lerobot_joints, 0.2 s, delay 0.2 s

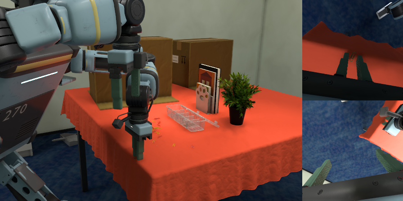R joints 146 25 -90 93 -68 98 -110, 497 -88 273, 0 0 -100, 0 100 0, 110. L joints 117 33 -98 112 82 -81 127, 452 110 13, -1 -1 -100, -73 69 0, 20. Torso joints 321. Camera 760 -740 469, -28 92 -28, 96 29 0
{"right_j1.pos": 145.8, "right_j2.pos": 24.6, "right_j3.pos": -90.2, "right_j4.pos": 93.2, "right_j5.pos": -68.4, "right_j6.pos": 98.0, "right_j7.pos": -110.0, "right_grip.pos": 100, "left_j1.pos": 116.8, "left_j2.pos": 32.7, "left_j3.pos": -97.6, "left_j4.pos": 111.8, "left_j5.pos": 82.0, "left_j6.pos": -81.3, "left_j7.pos": 126.5, "left_grip.pos": 18, "t1.pos": 321.0}

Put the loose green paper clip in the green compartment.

{"right_j1.pos": 145.7, "right_j2.pos": 24.6, "right_j3.pos": -90.3, "right_j4.pos": 93.3, "right_j5.pos": -68.5, "right_j6.pos": 97.9, "right_j7.pos": -109.9, "right_grip.pos": 100, "left_j1.pos": 116.6, "left_j2.pos": 30.4, "left_j3.pos": -98.3, "left_j4.pos": 113.2, "left_j5.pos": 81.3, "left_j6.pos": -81.4, "left_j7.pos": 129.1, "left_grip.pos": 18, "t1.pos": 322.3}
